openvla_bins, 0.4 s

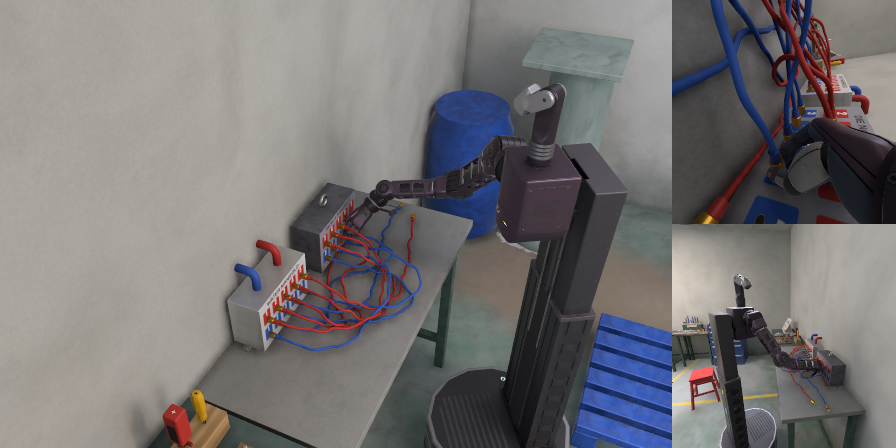R 46 26 2314, -55 46 70, -42 57 -71, 12, tips 17 28 103, 16 53 106, 8 52 105, -8 36 47, -18 35 43. Base. Camera 1508, -3 -78 -62

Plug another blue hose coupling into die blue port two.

136 132 121 128 128 128 0 128 110 139 129 140 133 130 140 134 128 128 128 128 128 128 128 128 128
